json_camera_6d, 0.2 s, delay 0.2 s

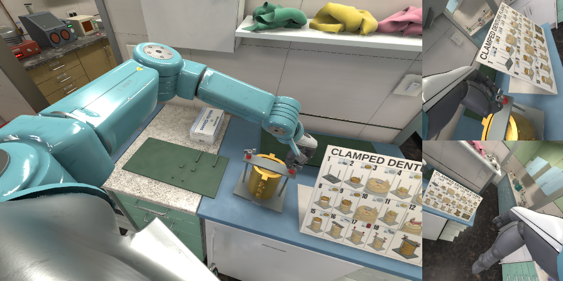R 505 210 -87, 0 72 70, 64 -54 55, 96, tips 15 -12 123, 21 106 124, 4 106 125. L 253 68 558, 0 72 69, -91 29 -30, 22, tips 15 -28 124, 23 -65 125, 6 -66 126. Base. Head 40 44. Camera 638, 0 -72 -70
{"right": {"position": [0.505, 0.210, -0.087], "rotation": [-0.771, -0.443, 0.458, 0.637, -0.536, 0.554], "gripper": 0.096, "thumb": [0.015, -0.012, 0.123], "index": [0.021, 0.106, 0.124], "middle": [0.004, 0.106, 0.125]}, "left": {"position": [0.253, 0.068, 0.558], "rotation": [0.419, 0.628, -0.656, -0.908, 0.287, -0.305], "gripper": 0.022, "thumb": [0.015, -0.028, 0.124], "index": [0.023, -0.065, 0.125], "middle": [0.006, -0.066, 0.126]}, "base": [0.000, 0.000, 0.000], "head": [0.699, 0.769]}

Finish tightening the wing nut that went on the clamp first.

{"right": {"position": [0.505, 0.210, -0.087], "rotation": [-0.771, -0.443, 0.458, 0.637, -0.536, 0.554], "gripper": 0.096, "thumb": [0.015, -0.012, 0.123], "index": [0.021, 0.106, 0.124], "middle": [0.004, 0.106, 0.125]}, "left": {"position": [0.255, 0.068, 0.558], "rotation": [-0.051, 0.690, -0.722, -0.999, -0.035, 0.037], "gripper": 0.022, "thumb": [0.015, -0.027, 0.124], "index": [0.023, -0.065, 0.125], "middle": [0.006, -0.066, 0.126]}, "base": [0.000, 0.000, 0.000], "head": [0.699, 0.769]}
